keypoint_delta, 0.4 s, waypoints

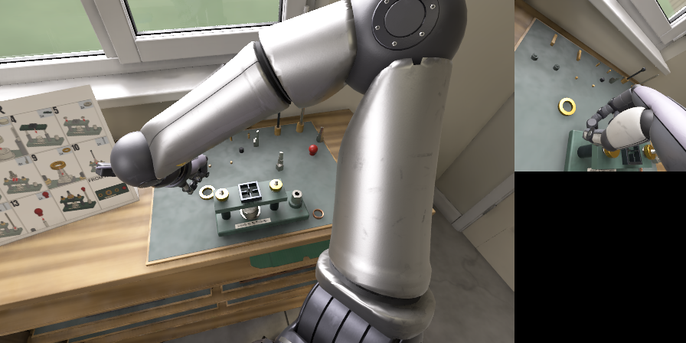R -136 392 314, -4 100 2, 30 0 95, 4, tips 12 28 105, 13 51 105, 5 37 57, -8 35 51. Base. Head -42 48. Camera 1338, 0 74 67, 100 0 0

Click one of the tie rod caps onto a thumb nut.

R548496471447487562459486545t500506499i501495498m500500500r500500500
